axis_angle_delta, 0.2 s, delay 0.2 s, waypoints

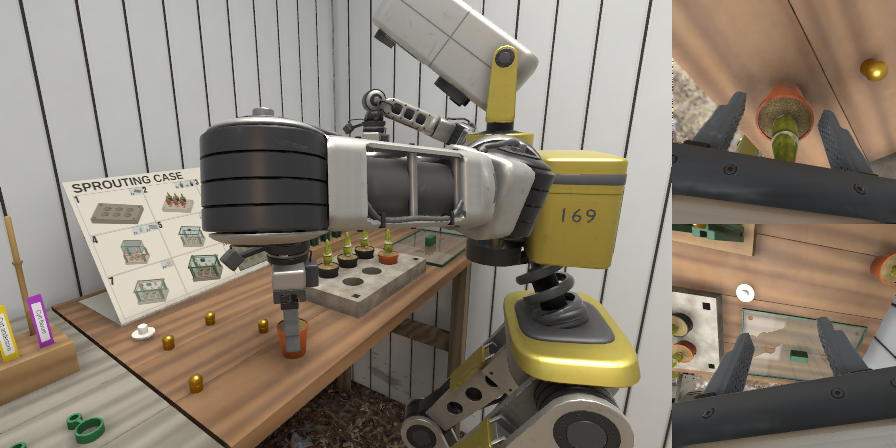R 350 -420 1021, 0 0 -100, 6 -100 0, 64. L 340 203 843, 0 0 -100, 44 -90 0, 73. Base. Camera 93 696 1156, 31 -92 -25, -95 -32 -2

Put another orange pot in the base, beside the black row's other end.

right position: 0.0 0.0 0.0
left position: 0.0 0.0 0.1; rotation: -0.16 -0.14 0.98 0.5
base: -0.1 0.0 0.0
